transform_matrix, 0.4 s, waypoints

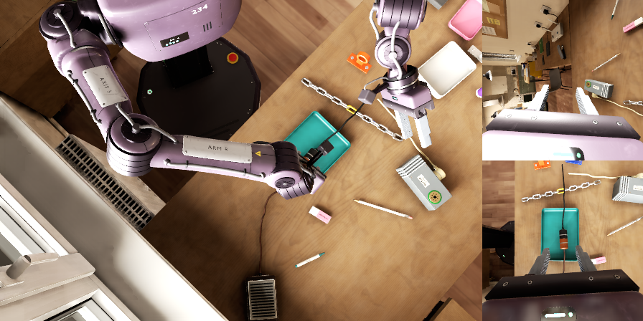R 495 157 182, -18 36 -91, 89 45 0, 51. L 547 365 358, 84 5 -53, -53 -9 -85, 54. Base. Camera 570 -60 1338, -12 6 -99, 39 92 0
right matrix: -0.410 0.895 -0.178 0.495 0.818 0.447 0.362 0.157 0.404 0.003 -0.915 0.182; gripper: 0.051
left matrix: 0.090 -0.528 0.845 0.547 -0.995 -0.086 0.052 0.365 0.045 -0.845 -0.533 0.358; gripper: 0.054
base: 0.000 0.000 0.000

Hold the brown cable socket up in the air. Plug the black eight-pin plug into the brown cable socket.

done
